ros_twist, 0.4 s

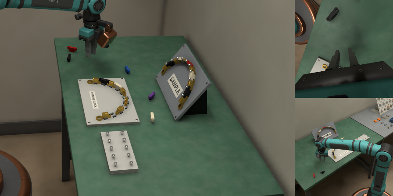R 478 371 70, 0 -1 -100, 46 89 -1, 26. Camera 738 -1435 1027, 0 84 -54, 99 6 9

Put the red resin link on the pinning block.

twist: {linear: {x: -0.150, y: 0.190, z: -0.006}, angular: {x: -0.01, y: 0.01, z: 0.30}}
gripper: {position: 0.026}
